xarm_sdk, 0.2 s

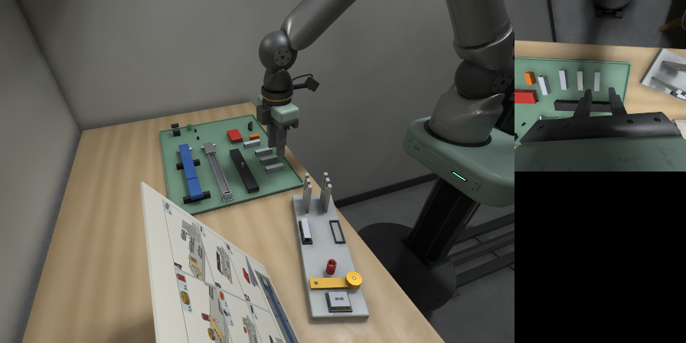R 560 -82 88, 0 1 -100, -11 99 1, 31. Camera 801 447 469, -26 -74 -62, -94 35 -2
arm.set_servo_cartesian([560.3, -82.0, 87.9, 179.7, 0.1, -173.5])
arm.set_gripper_position(239)

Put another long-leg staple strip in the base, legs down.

arm.set_servo_cartesian([559.7, -88.9, 57.9, 180.1, 0.4, -180.0])
